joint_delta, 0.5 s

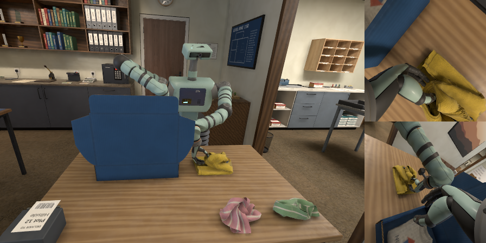R joints 134 80 -127 140 -127 39 -126, 403 -156 202, 0 1 -100, 82 58 1, 32, tips 13 17 104, 18 62 105, 4 62 105. L joints 85 5 -70 47 107 -122 10, 518 11 51, -1 81 -58, 0 58 81, 29, tips 12 -19 105, 18 -60 105, 3 -60 105. Torso joints 228. Base. Camera 1314 -241 566, -93 14 -35, 13 99 5

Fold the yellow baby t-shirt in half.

R500500500500500500500501t500500500i500501500m500500500 L477558561605482588476500t500501500i500499500m500499500 B500500500
